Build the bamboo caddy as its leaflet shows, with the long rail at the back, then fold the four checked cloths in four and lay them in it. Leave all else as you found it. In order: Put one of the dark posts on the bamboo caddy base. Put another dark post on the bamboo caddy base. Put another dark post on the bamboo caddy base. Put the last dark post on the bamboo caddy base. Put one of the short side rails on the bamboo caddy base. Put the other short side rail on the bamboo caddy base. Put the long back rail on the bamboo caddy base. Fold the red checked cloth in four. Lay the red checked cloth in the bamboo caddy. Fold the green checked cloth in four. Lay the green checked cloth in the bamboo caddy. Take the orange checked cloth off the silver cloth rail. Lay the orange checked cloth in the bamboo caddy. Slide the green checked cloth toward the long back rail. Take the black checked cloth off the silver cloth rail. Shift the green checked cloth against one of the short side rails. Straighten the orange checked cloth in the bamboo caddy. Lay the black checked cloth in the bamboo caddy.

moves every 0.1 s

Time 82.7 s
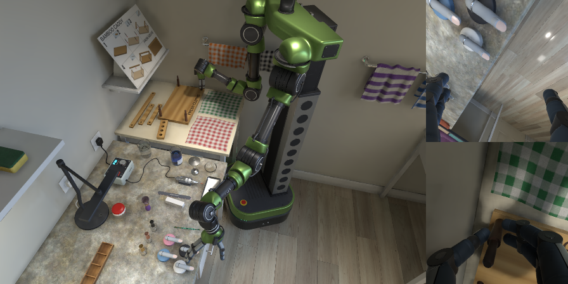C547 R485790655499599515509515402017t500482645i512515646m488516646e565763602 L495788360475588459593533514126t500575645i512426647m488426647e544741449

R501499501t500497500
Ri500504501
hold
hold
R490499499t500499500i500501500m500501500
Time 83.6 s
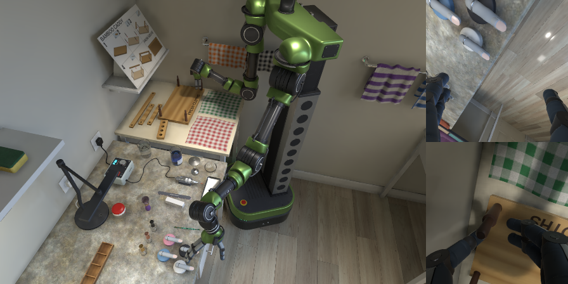C547 R477789653498599515512515402029t500476645i512522647m488522646e559763605 L495788360475588459593533514126t500575645i512426647m488426647e544741449

R464490473499482502500t500499500i500501500m500501500
R468488469499479503500
R471487468498478503500t500499500i500501500m500501500
R471487468498478503500
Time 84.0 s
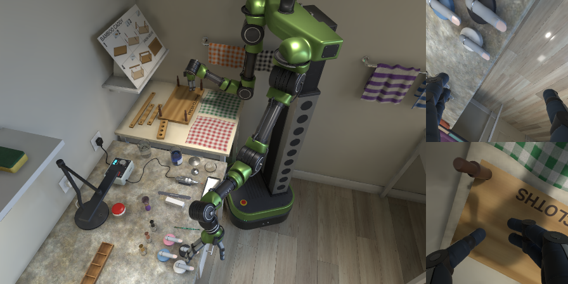C547 R466786644493599513531515406031t500476645i512523647m488523646e555763606 L495788360475588459593533514126t500575645i512426647m488426647e544741449

R471488468498478503500t500499500i500501500m500501500
R471488468498477503500i500501500
R471489468498477503500t500499500i500501500m500501500
R470489468499477503500
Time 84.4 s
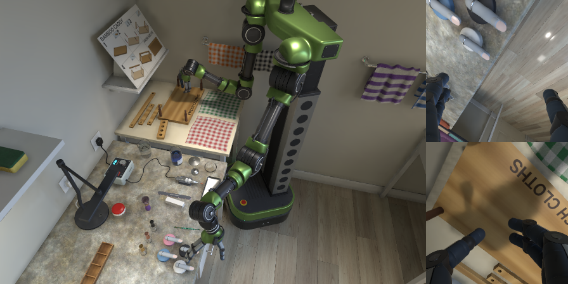C547 R456782634488599509553514416033t500475645i512524647m488524646e552763606 L495788360475588459593533514126t500575645i512426647m488426647e544741449

R468491467500478503500
R467493467500478503500
R465495467501478503500
R462497467502477502500
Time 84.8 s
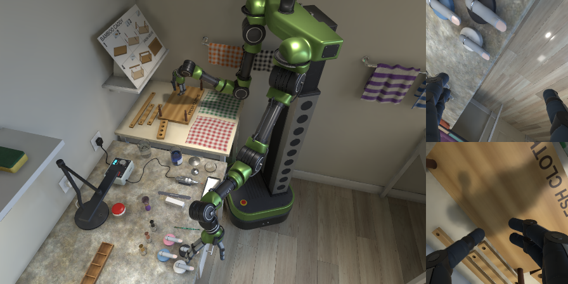C547 R447780625484599506568516429033t500474645i512524647m488524646e547763606 L495788360475588459593533514126t500575645i512426647m488426647e544741449

R461500466503477502500
R459501466504478502500
R459503466504478502500
R458503466504478502500
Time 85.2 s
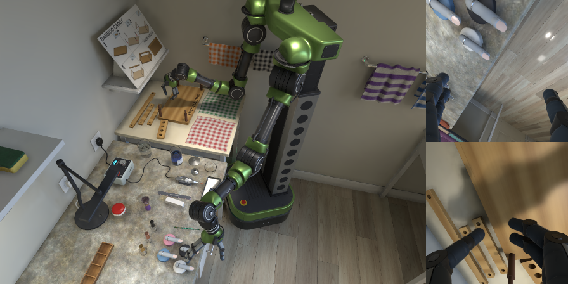C547 R433780613481598506585520450033t500474645i512524647m488524646e539761604 L495788360475588459593533514126t500575645i512426647m488426647e544741449

R458504467504478502500
R460509471503482501500
R463516477503486501500
R470519485
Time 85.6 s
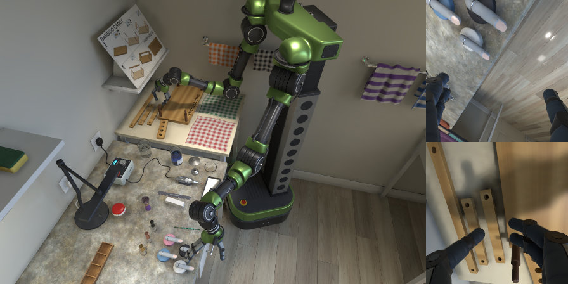C547 R422782604479598506592522468033t500474645i512524647m488524646e530759603 L495788360475588459593533514126t500575645i512426647m488426647e544741449

R478519491
R487513496
R494508499
hold
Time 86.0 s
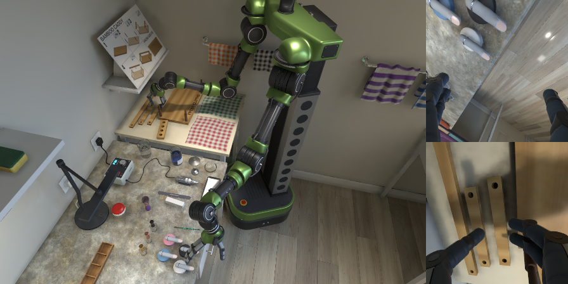C547 R414788601478597506594523473033t500474645i512524647m488524646e527758602 L495788360475588459593533514126t500575645i512426647m488426647e544741449

hold
hold
hold
L501497501
Re500496500 L501495501e499496499
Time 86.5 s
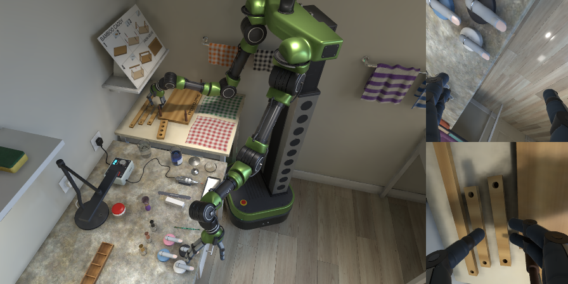C547 R414788601478597506594523473033t500474645i512524647m488524646e527758602 L495787360475588459593533514126t500575645i512426647m488426647e544741449

R501500501e500493500 L501492501e499492499
Re501490500 L501489501e499489499
Re502487500 L501486501e499486499
Re502484500 L501483501e499483499
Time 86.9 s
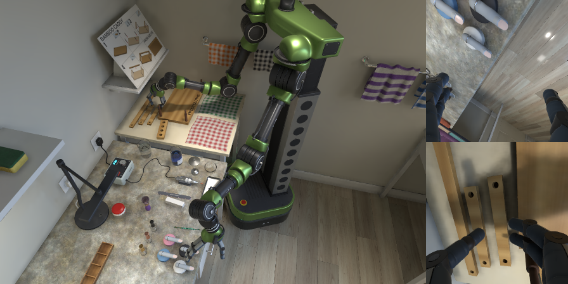C547 R414788601478597506594523473033t500474645i512524647m488524646e527756602 L495784360475588459593533514126t500575645i512426647m488426647e544739449

Re502481500 L501480501e499480500
Re502479500 L500477501e499477500
Re502476500 L501475501e499475500
Re502474500 L500473501e499473500
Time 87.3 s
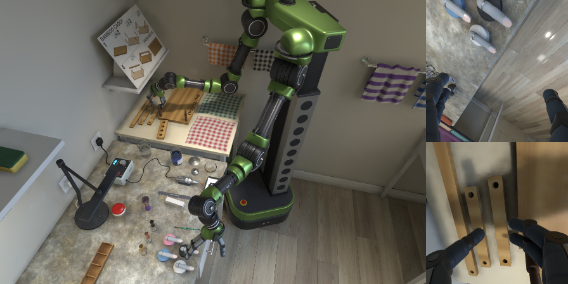C547 R414788601478597506594523473033t500474645i512524647m488524646e528750602 L495778360475588459593533514126t500575645i512426647m488426647e544732449

Re502473500 L501471501e499471499
Re501472500 L501470501e499471499
Re500472500 L501468501e499470499
Re499471500 L501468501e499470499
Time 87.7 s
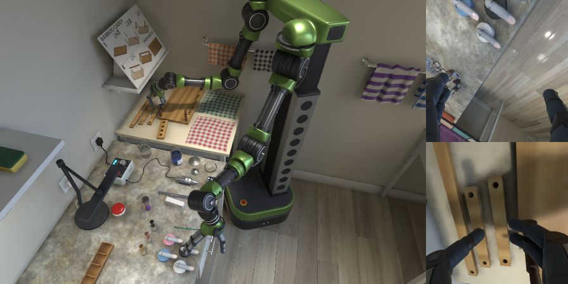C547 R414788601478597506594523473033t500474645i512524647m488524646e529741602 L495769360475588459593533514126t500575645i512426647m488426647e544724449

Re499470500 L501467501e499470499
Re498470500 L501468502e499470500
Re497470500 L501468502e499470500
Re496470500 L501469502e499470500
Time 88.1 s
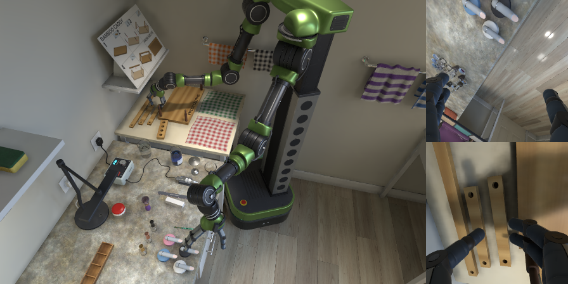C547 R414788601478597506594523473033t500474645i512524647m488524646e529732602 L495759360475588459593533514126t500575645i512426647m488426647e544715449

Re495469500 L500471501e499470499
Re494469500 L500472501e499470499
Re494469499 L501475501e499470499
Re494472499 L501477501e499474500
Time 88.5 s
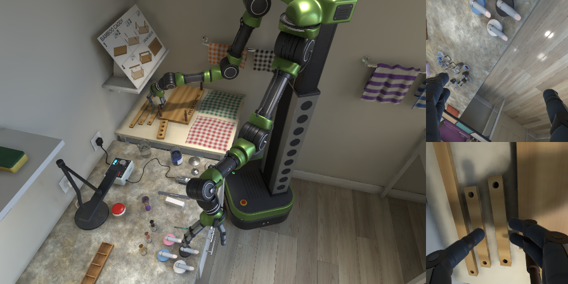C547 R414788601478597506594523473033t500474645i512524647m488524646e528723602 L495752360475588459593533514126t500575645i512426647m488426647e544706449

Re494477499 L501480501e499478500
R501499501e495481500 L501482501e499482499
Re495485500 L501485501e499486499
L501488501e499489499
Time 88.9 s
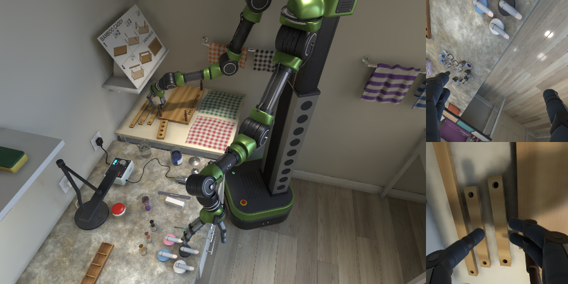C547 R414788601478597506594523473033t500474645i512524647m488524646e526717602 L495746360475588459593533514126t500575645i512426647m488426647e544700449

L501492501e499493499
hold
hold
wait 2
R500501501499499499500
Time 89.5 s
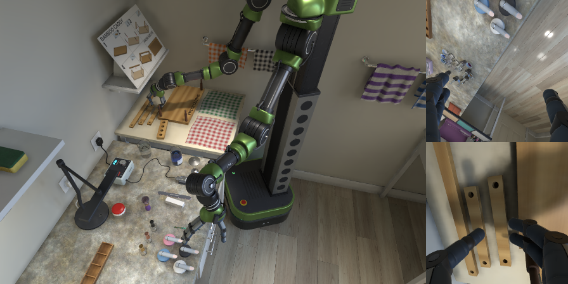C547 R414788601478597506594523473033t500474645i512524647m488524646e526715602 L495745360475588459593533514126t500575645i512426647m488426647e544698449

R500503501499499498500
R499505502
R498506502499499497500
R498507502499499497500
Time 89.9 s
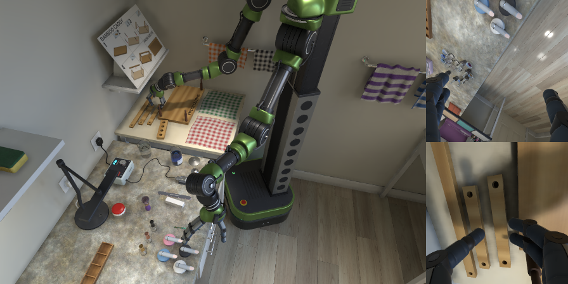C547 R413790601480598505594521474033t500474645i512524647m488524646e524714602 L495745360475588459593533514126t500575645i512426647m488426647e544698449

R498507501499499497500
R498507501500499497500
R498507501500499497500
R499507501499499497500
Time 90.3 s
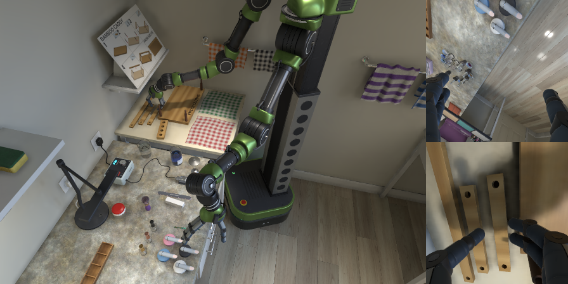C547 R413792601483598504595517475033t500474645i512524647m488524646e521713602 L495745360475588459593533514126t500575645i512426647m488426647e544698449

R498507502499499497500
R498507502499499497500
R498507502499499497500
R499507501499499496500
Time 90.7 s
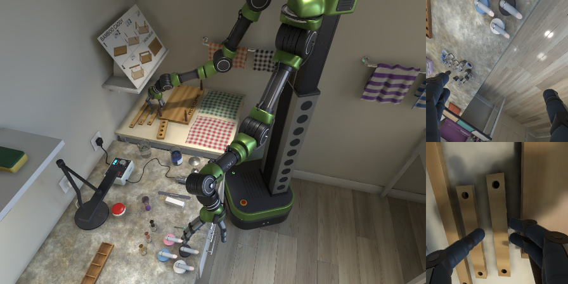C547 R412795601487599503596514476033t500474645i512524647m488524646e518712602 L495745360475588459593533514126t500575645i512426647m488426647e544698449

R498507501499500496500
R499507501499500496500
R499507501499500496500
R499507501499500496500
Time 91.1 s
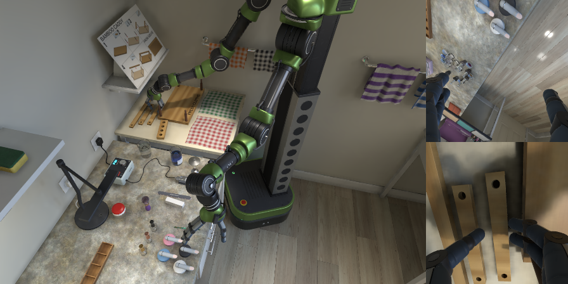C547 R411797601491600502597509476033t500474645i512524647m488524646e513710602 L495745360475588459593533514126t500575645i512426647m488426647e544698449

R499507501499500495500
R499506502499500495500i500499500
R499506502498500495500t500503499i500496499m500497499
R499507502498500496500t500507498i500494498m500495499
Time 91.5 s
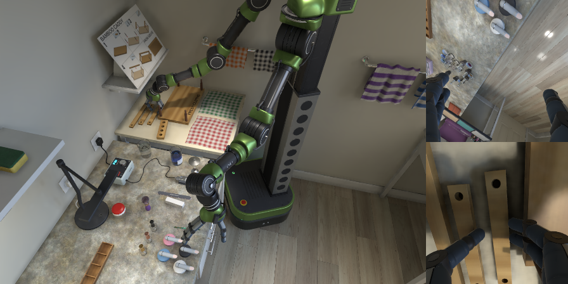C547 R411799601496600501597504476032t500475645i512523647m488524646e508707602 L495745360475588459593533514126t500575645i512426647m488426647e544698449

R500507502499500496500t500508498i500494498m500495499
R499506502499500497500t500505499i500496499
R500506502t500503500i500497500m500497500
R501499501500500500500t500496502i500503501m500502501
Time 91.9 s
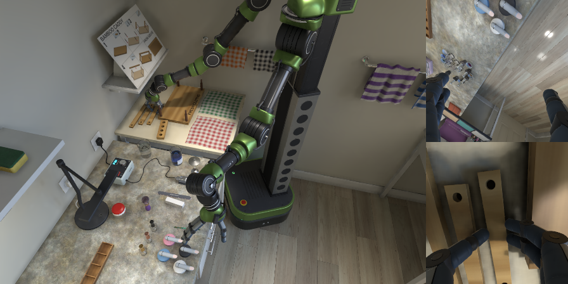C547 R410801601500600500597500476023t500480644i512519645m488520646e503703602 L495745360475588459593533514126t500575645i512426647m488426647e544698449

Rt500495502i500503501m500502501
Rt500496502i500503502
Rt500498501i500501501m500502501
Rt500501500
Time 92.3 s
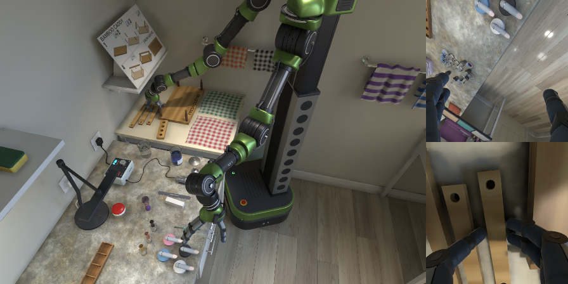C547 R410801601500600500597500476029t500476646i512522647m488521646e504704602 L495745360475588459593533514126t500575645i512426647m488426647e544698449

hold
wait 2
R501499501m500499500
R500499501
R499498502
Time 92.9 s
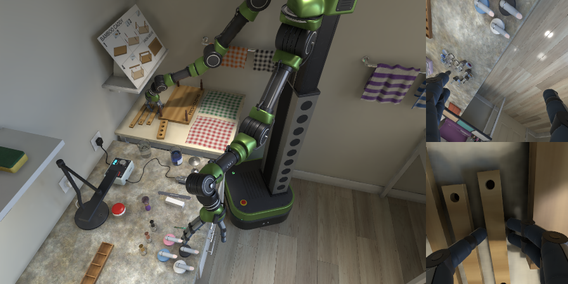C547 R410801601499600500597501476028t500477646i512522647m488522647e504704602 L495745360475588459593533514126t500575645i512426647m488426647e544698449

R497499502
R497499502
R497501502
R499502502
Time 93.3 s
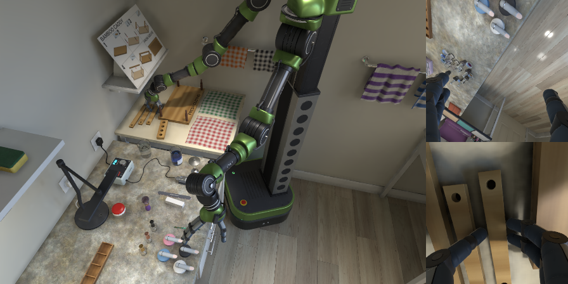C547 R409801601499600500597501476028t500477646i512522647m488521647e502703602 L495745360475588459593533514126t500575645i512426647m488426647e544698449

R499502502
R500503501
R501503501
hold
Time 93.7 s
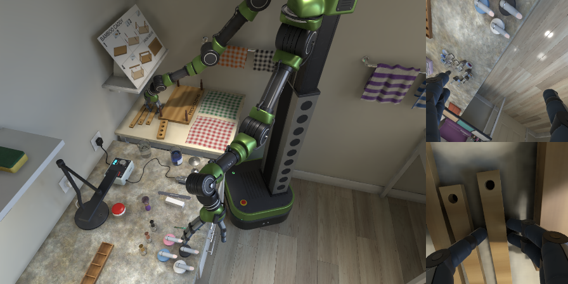C547 R409802602499600500597501476028t500477646i512522647m488521647e500701602 L495745360475588459593533514126t500575645i512426647m488426647e544698449

R501499501i500499500
Rm500501500
hold
hold
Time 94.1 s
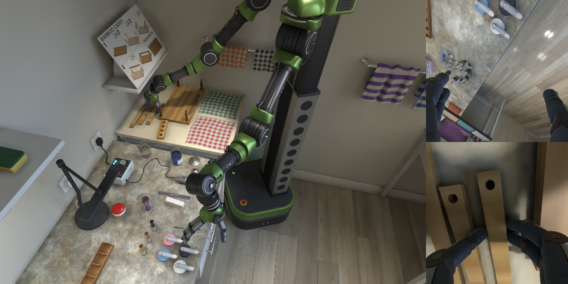C547 R408802602499600500597501476028t500477646i512522647m488522647e500701602 L495745360475588459593533514126t500575645i512426647m488426647e544698449

R502499501
Rt500500499
Rt500505500i500495500m500496500
R502499501t500505500i500495500m500495500
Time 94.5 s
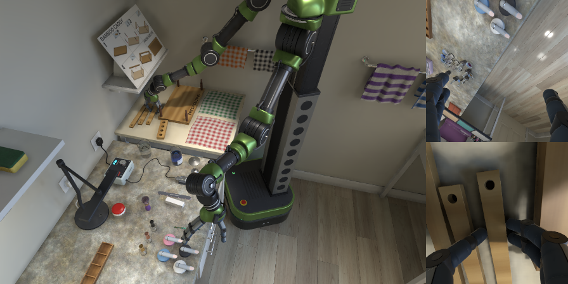C547 R409802602499600500597501476026t500478645i512521647m488521647e501702602 L495745360475588459593533514126t500575645i512426647m488426647e544698449

Rt500505500i500495500m500495500
Rt500503499i500497499m500497499
Rt500510496i500492497m500492497
Rt500516493i500487495m500488495
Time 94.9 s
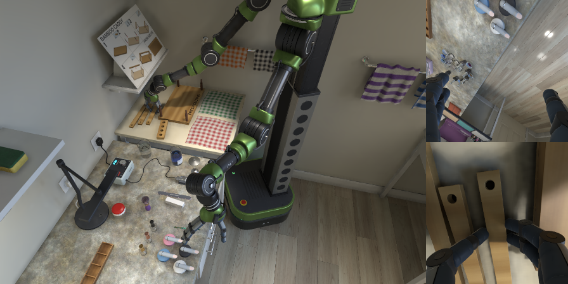C547 R409802602499600500597501476022t500481645i512519647m488519647e501702602 L495745360475588459593533514126t500575645i512426647m488426647e544698449

Rt500517493i500487495m500487495
Rt500517493i500486495m500486495
hold
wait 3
R502496501500500502500
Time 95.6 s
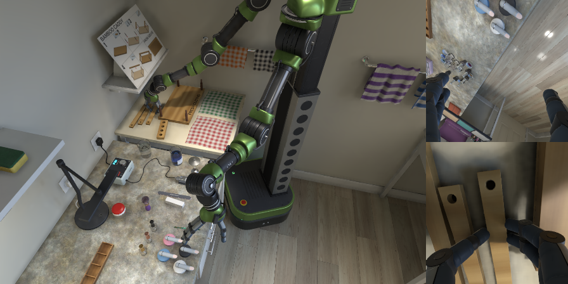C547 R409802602499600500597501476021t500481645i512519647m488519647e501702602 L495745360475588459593533514126t500575645i512426647m488426647e544698449

R502493501501500504500
R503489500502500507500
R503485500502500510500
R504483500503500512500
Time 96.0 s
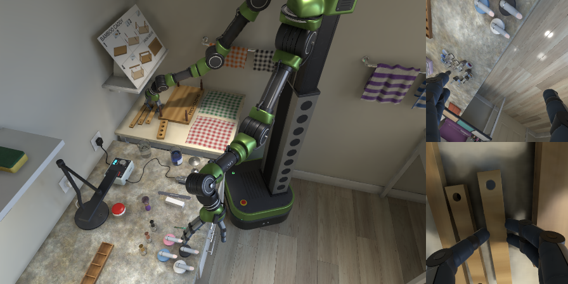C547 R409799602494600502597507476021t500481645i512519647m488519647e507706602 L495745360475588459593533514126t500575645i512426647m488426647e544698449

R505480501503500512500
R505477500503500512500
R506473500503500511500
R507471499502500510500
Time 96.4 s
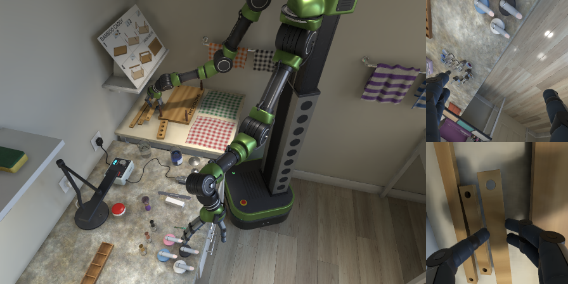C547 R410792601480598505595521476021t500481645i512519647m488519647e519712602 L495745360475588459593533514126t500575645i512426647m488426647e544698449

R508469499502500509500
R508470499501500507500
R507472500501500506500
R506477500501500504500
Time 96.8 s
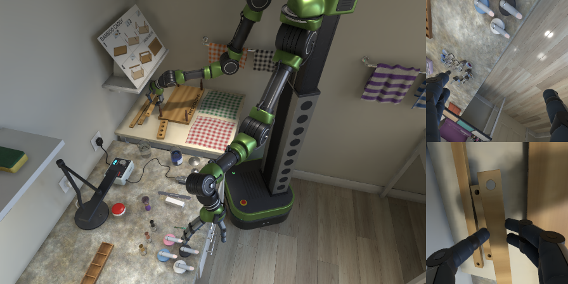C547 R412783601472596507593529477021t500481645i512519647m488519647e527716602 L495745360475588459593533514126t500575645i512426647m488426647e544698449

R505482500501500503500
R503488500501500502500
hold
hold
